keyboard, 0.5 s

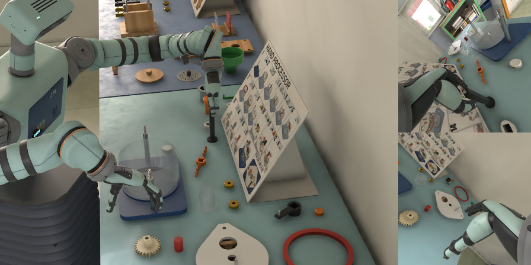R -170 852 1034, 0 100 0, 99 0 12, 81, tips 13 -10 103, 18 89 104, 3 89 105. L 0 975 1614, -1 100 0, -14 0 99, 19, tips 13 -17 104, 13 -62 105, 5 -36 62. Base. Camera 1082, -2 55 84, 100 4 0

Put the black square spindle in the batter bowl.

L> x9 thumb 0 -3 0 index 0 5 0
